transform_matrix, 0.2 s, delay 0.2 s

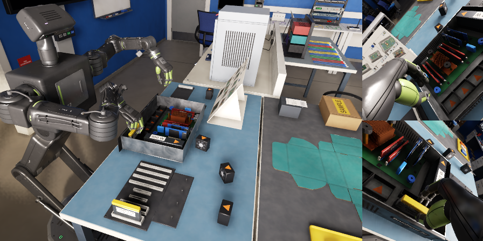R 316 101 70, 0 0 -100, 100 -1 0, 17, tips 14 30 124, 24 62 125, 7 62 125, -10 43 56, -22 41 51. L 350 398 192, 1 0 -100, -96 26 -1, 13, tips 15 -33 125, 24 -61 125, 7 -61 125, -10 -40 66, -22 -39 60. Base. Camera 789 -716 745, -24 80 -56, 95 30 3
right matrix: 0.013 1.000 0.002 0.316 1.000 -0.013 -0.005 0.101 -0.005 0.002 -1.000 0.070; gripper: 0.017; thumb: 0.014 0.030 0.124; index: 0.024 0.062 0.125; middle: 0.007 0.062 0.125; ring: -0.010 0.043 0.056; little: -0.022 0.041 0.051
left matrix: -0.263 -0.965 0.007 0.350 -0.965 0.263 -0.001 0.398 -0.001 -0.007 -1.000 0.192; gripper: 0.013; thumb: 0.015 -0.033 0.125; index: 0.024 -0.061 0.125; middle: 0.007 -0.061 0.125; ring: -0.010 -0.040 0.066; little: -0.022 -0.039 0.060
base: 0.000 0.000 0.000

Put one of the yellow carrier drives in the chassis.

right matrix: 0.011 1.000 0.002 0.315 1.000 -0.011 -0.006 0.101 -0.006 0.002 -1.000 0.073; gripper: 0.022; thumb: 0.014 0.025 0.124; little: -0.021 0.041 0.051
left matrix: -0.263 -0.965 0.008 0.350 -0.965 0.263 -0.001 0.398 -0.001 -0.007 -1.000 0.192; thumb: 0.014 -0.033 0.125; ring: -0.010 -0.041 0.065; little: -0.021 -0.039 0.060
